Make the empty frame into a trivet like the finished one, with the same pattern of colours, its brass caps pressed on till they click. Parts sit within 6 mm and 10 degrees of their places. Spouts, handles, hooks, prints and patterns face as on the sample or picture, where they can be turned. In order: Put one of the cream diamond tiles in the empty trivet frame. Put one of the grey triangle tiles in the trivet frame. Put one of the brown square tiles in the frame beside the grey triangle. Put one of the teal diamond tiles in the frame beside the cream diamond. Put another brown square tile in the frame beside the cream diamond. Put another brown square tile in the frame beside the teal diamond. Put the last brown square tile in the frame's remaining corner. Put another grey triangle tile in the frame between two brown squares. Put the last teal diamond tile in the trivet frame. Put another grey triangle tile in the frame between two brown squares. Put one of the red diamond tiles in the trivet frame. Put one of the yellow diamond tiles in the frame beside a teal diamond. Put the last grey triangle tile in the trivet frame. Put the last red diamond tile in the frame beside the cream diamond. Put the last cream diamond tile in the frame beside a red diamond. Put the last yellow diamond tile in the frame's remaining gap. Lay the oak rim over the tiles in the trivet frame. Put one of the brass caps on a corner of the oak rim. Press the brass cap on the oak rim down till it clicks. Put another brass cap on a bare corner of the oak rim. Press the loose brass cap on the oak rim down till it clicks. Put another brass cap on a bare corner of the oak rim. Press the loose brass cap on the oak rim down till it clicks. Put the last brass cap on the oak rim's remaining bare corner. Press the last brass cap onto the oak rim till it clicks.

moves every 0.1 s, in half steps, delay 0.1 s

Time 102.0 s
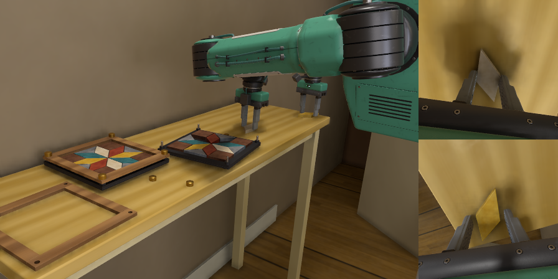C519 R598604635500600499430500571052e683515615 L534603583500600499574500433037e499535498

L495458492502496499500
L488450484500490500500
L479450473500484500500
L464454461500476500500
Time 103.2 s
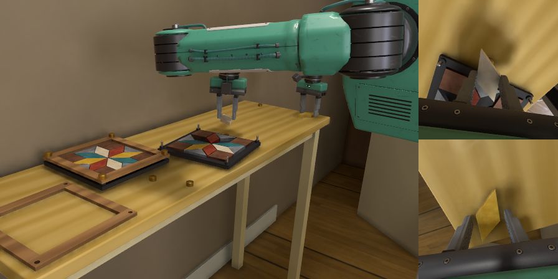C519 R598604635500600499430500571052e684515615 L511590559500600500598500482037e479528474

L446498440500462500500
L446498440500462500500
L449504445500464500500
L455512450498468501500
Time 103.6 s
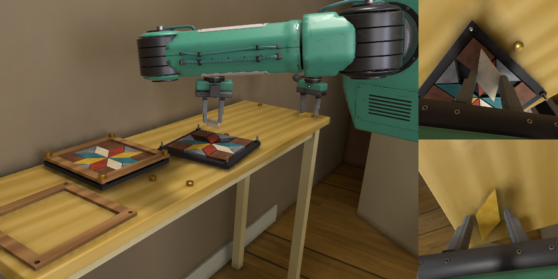C519 R598604635500600499430500571052e684515615 L500590547500600500599500510037e473528460

L465522458498474501500
L474528469500482500500
L486522481500490500500
L494510490
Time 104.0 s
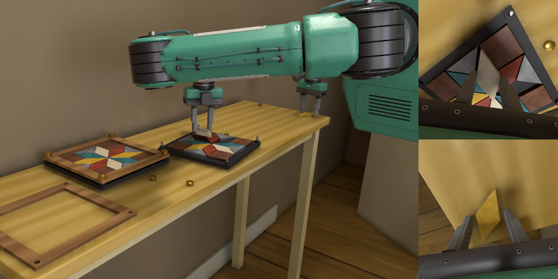C519 R598604635500600499430500571052e684515615 L493595539500600499596500527037e470531450

hold
hold
L502506499
L502514499503500501500
L502514499
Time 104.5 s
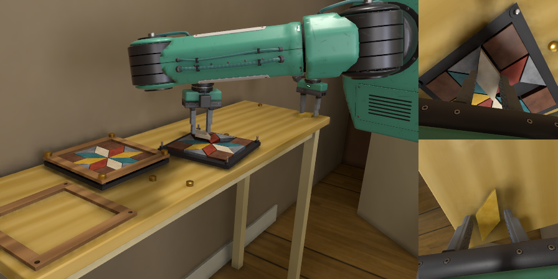C519 R598604635500600499430500571052e684515615 L492596539500600499596500528037e470531450

L501510497
L501508497
L501508497
hold
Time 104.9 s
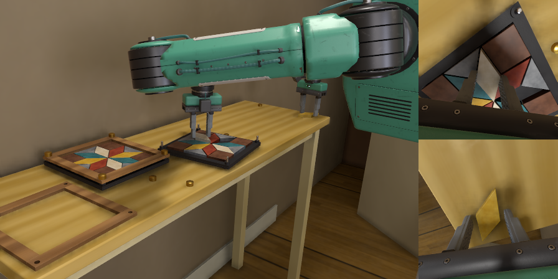C519 R598604635500600499430500571052e684515615 L492599539500600500596500528037e470533449

hold
hold
R501498497500500500460 L499498498500500500510
R501498497500500500460 L499498498500500500508
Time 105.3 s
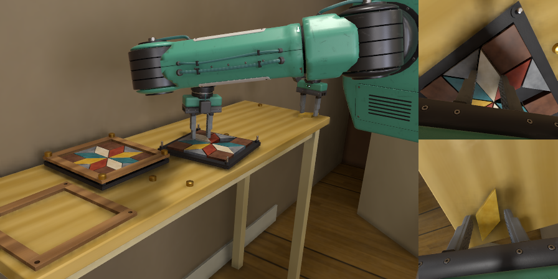C519 R598604635500600499430500571052e684515615 L492600539500600500596500528037e470533449

R501498497500500500460 L501498497
R501498497500500500490
R501488497501500502490 L501490497
R501474497501500502490 L501474497
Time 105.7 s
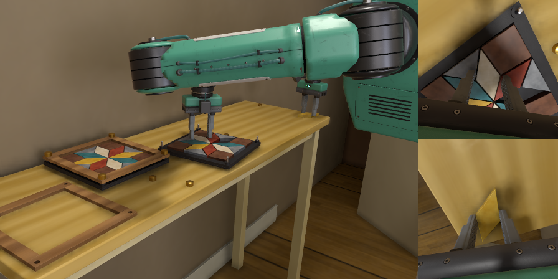C519 R598604635500600499430500571037e684515615 L492600539500600500596500528045e470533449

R494458490500498500500 L496462490500498500500
R483450477 L491460478500496500500
R466450460500496500500 L482470460500492500500
R451454444500496500500 L474486443500490500500
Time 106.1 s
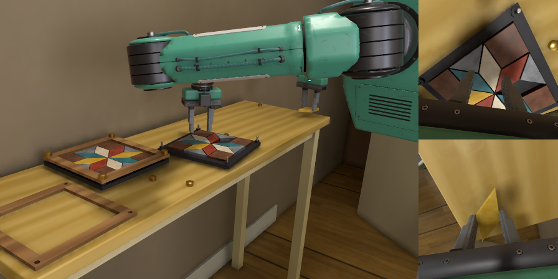C519 R597597634499600499429500571037e685514614 L492593537500600500596500529045e469530447

R440466431500494500500e450486517 L470496429500488500500
R432482422500492500500e433484521 L465500418500484500500
R428494415500492500500 L462500413500484500500e494492414
R427498414500492500500 L461500411500484500500e498490414
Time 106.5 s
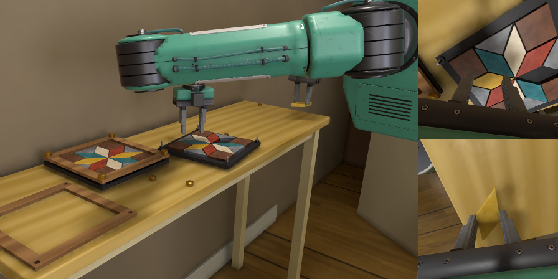C519 R585590620499600500426500567037e676511618 L485592524499600500593500538045e467529433

R425496415500492500500 L460496414500484500500e501486412
R425498415500494500500 L462500413499484498500
R425498415500494500500 L462498413499482498500
R428498415500492500500 L462498413500482500500
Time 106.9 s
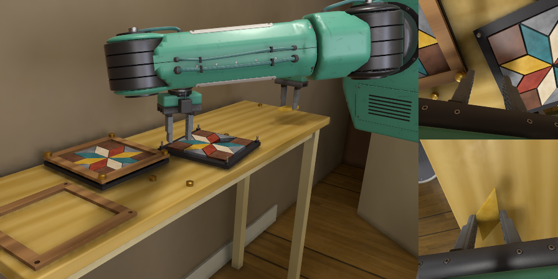C519 R569590602500600500423500564037e657509621 L477592506500600500587500549045e467527414

R428498415498492501500 L462500413500484500500
R428496415499492503500 L463500415500484500500
R428498415501492502500e390498486 L463498415500484500500
R426498416500492500500e386496479 L463496415500484500500
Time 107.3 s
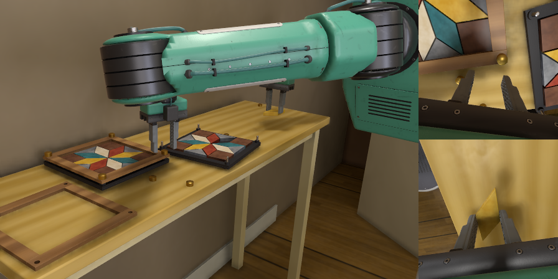C519 R554590584500600499419500559037e636510621 L469592487500600500581500559045e471525395

R426498416500492500500e390502475 L462498413498484501500
R428498415498492501500e395506469 L463498415498484501500
R429500417499492503500e400506464 L464500416500484500500
R429498417501492502500e400508457 L463498415500482500500
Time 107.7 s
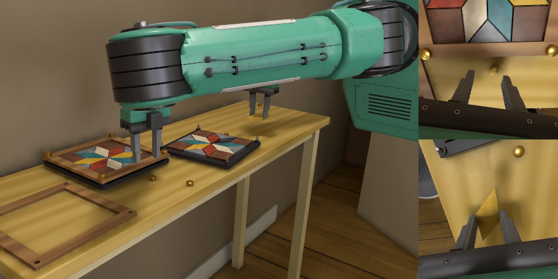C519 R538590566500600499416501554037e613509616 L460592469500600500573500568045e478522379

R427496418501492502500e401506451 L463496415500482500500e534484446
R429500417498494501500e405510446 L464498416500484500500e533484451
R432502422498494501500 L466496422498486501500
R442512430500494500500 L470498429498486501500
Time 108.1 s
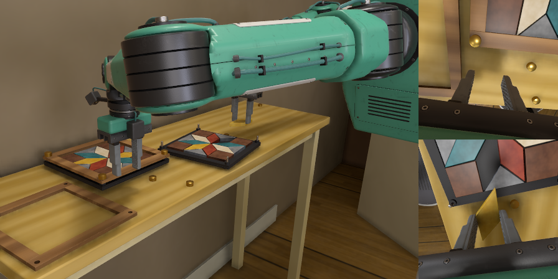C519 R522590548500600499413501550037e592510606 L452592451500600501564499577045e486519366

R454520446501494502500 L477504444500488500500
R468528461499496503500 L483516458500492500500
R482524478 L492518476498496501500
R495510492
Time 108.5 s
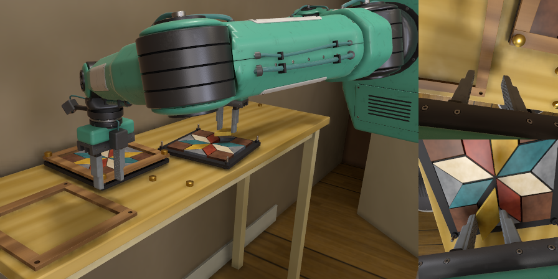C519 R512594535500600499411501546037e580515597 L446594439500600501557499582045e491518360

R502500499
hold
hold
hold
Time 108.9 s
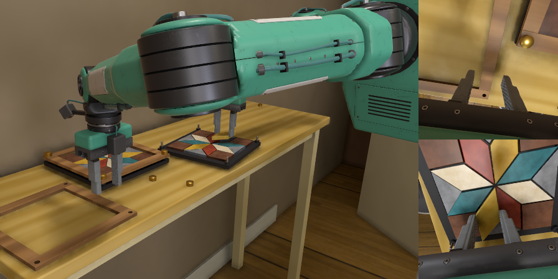C519 R511596534500600498411500546037e579516595 L446595437500600500557500582045e491518360

hold
R505498504 L504498502
hold
hold
hold
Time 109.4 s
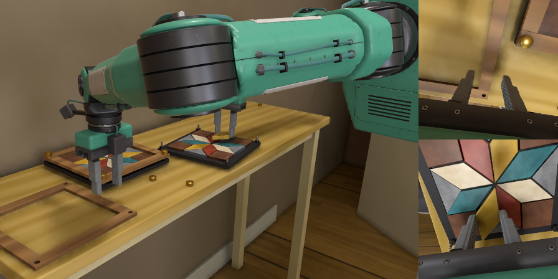C519 R511596534500600498411500546037e579516596 L446595438500600500557500582045e491518360

hold
R503508501 L503520501501500502494
R504514500500498500500 L503540501
R503514498 L503542501
R502510499e494500494 L503530501
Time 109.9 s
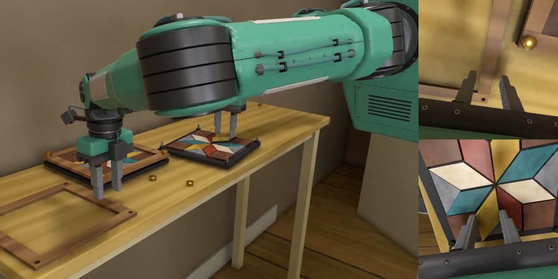C519 R511597534500600498411501546037e579517596 L446600438499600500557500582039e491519360

R503508501e495498496 L502518499
R503506501e494506494 L502510499
hold
L503500501
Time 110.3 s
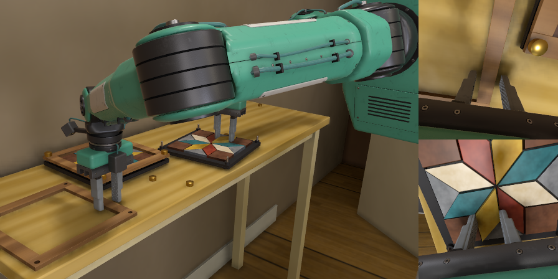C519 R511600534500600498411501545037e578518595 L446605438499600500557500582039e490520361

hold
hold
R503498501500500500510 L503496501502500499461
R503498501500500500508
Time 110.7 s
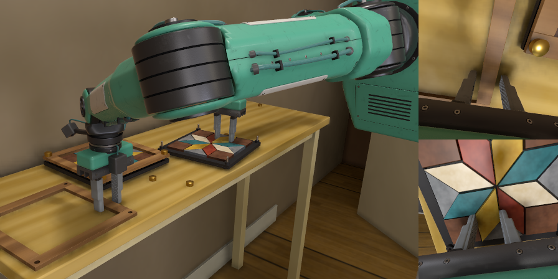C519 R511600534500600498411500545037e578518595 L446605438499600500557500582039e490520361

hold
hold
R503496501 L503494501
R503482501 L503480501
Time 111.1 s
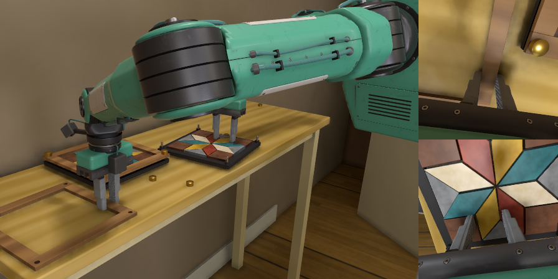C519 R511600534500600498411501545045e578518595 L446605438500600501557499582024e490520361

R504468502 L504464502
R510464515 L513452513
R514470534 L521448527
R521484556500502500500 L533446545498500501500
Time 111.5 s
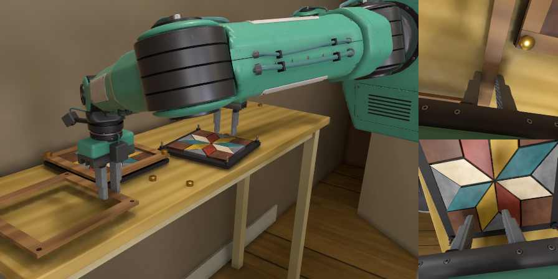C519 R512594536500600499411500545045e580515597 L447598439500600501557499582024e491519360

R528494575 L544448562498498501500
R533498590 L554448575
R535498601 L558452582500498500500
R536498603500502500500 L561468582500498500500
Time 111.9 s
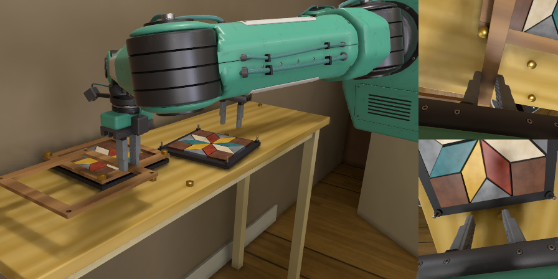C519 R517593553500600499411500546045e590514605 L456587453500600501556500583024e487519365

R536498603e566488537 L561488582e458504564
R536498603e561486530 L562498584500498500500e457508571
R537498604e564494526 L560498585e459514578
R537498604500502500500e561500526 L562498584500498500500e460514584
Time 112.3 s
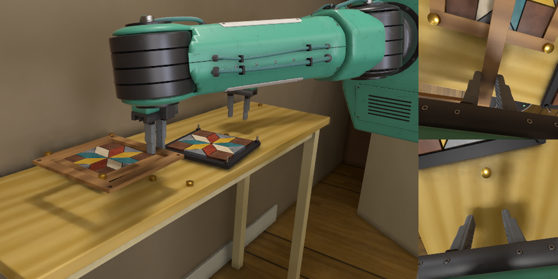C519 R524593575500600499412500547045e605512613 L469585471500600501554500584024e479520377

R537498604e559502522 L561496582
R536498603e553502517 L561496582501498502500
R536500603e549500514 L562498584
R536498603500502500500 L561498582498498501500
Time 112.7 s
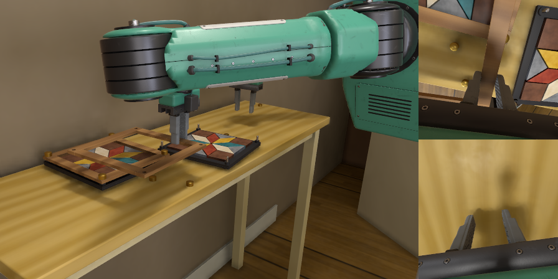C519 R531594597499600499412500547045e618512618 L481585488500600501552500585024e472523394

R534492604 L559494583498498501500
R539500603 L561500582500498500500
R536498603e529504505 L561498582501498502500e491508607
R535496601502502499500e521502503 L559498583501498502500e496504606
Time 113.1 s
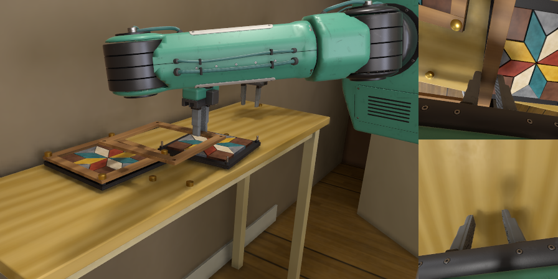C519 R538593620499600498412500548045e628513620 L494585506500600500551500586024e467527415

R535496601e515502502 L559498583
R535498601e513508501 L560498581500498500500
R536498603501502502500e508510502 L560498581
R535498601e500508500 L560502581500498500500
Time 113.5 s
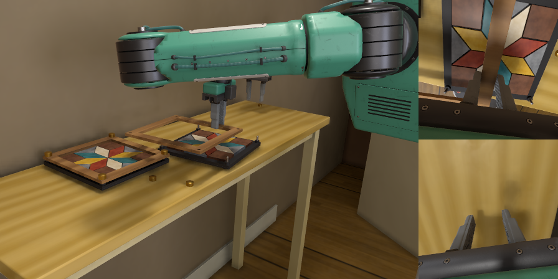C519 R544593642500600499413500549045e633514621 L506585524500600500550500587024e467528437

R534496599 L559508579501496502500
R530494590 L553522570
R525498574502502499500 L545534561
R520508554 L533536545
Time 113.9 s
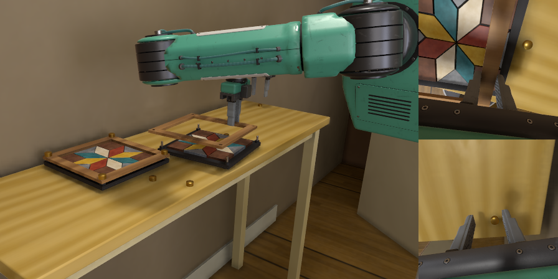C519 R551593663499600498413500550045e633516621 L518589541499600500548501588024e472530458

R512516535 L522530528
R508512516 L510518513500498500500
L503504501
R501496497
